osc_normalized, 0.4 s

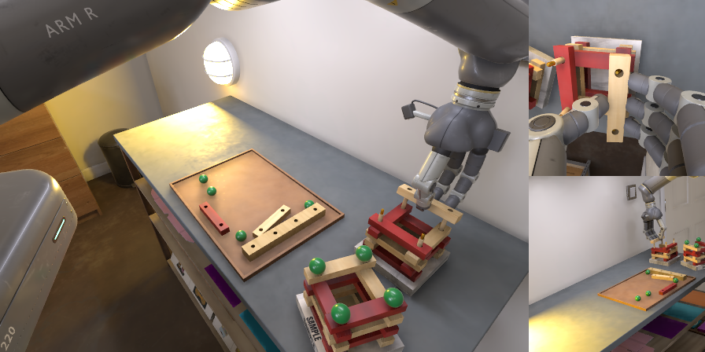R 735 169 143, -17 -8 -98, 89 42 -19, 17, tips 0 -21 176, 30 20 178, 0 20 178, -30 20 178. Base. Camera 366 -195 531, 12 79 -60, 98 -20 -6

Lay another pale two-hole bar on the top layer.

[-0.042, -0.016, -0.019, 0.079, -0.173, -0.013, 0.96, 0.000, 0.000, 0.000, 0.000, 0.000, 0.000, 0.000, 0.000, 0.000, 0.000, 0.000, 0.000, 0.000, 0.000, 0.000]
